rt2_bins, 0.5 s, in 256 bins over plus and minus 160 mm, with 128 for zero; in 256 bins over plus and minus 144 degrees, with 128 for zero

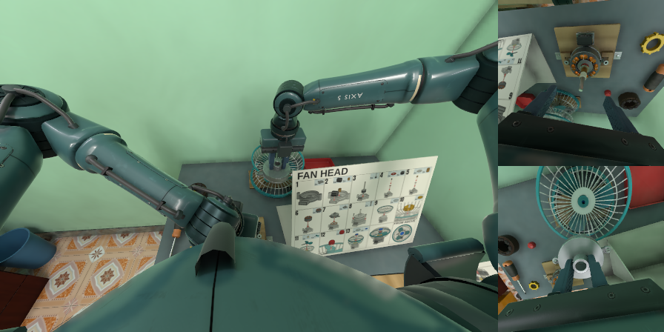R 437 -146 994, 0 0 -100, -8 -100 0, 27. L 293 -12 946, 38 -18 -91, 35 93 -4, 88. Base. Head -8 48. Camera 107 -12 1371, 66 -9 -74, -14 -99 0

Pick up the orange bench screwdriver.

0 82 171 127 128 128 128 253 140 172 122 121 143 167 52 128 128 128 128 128
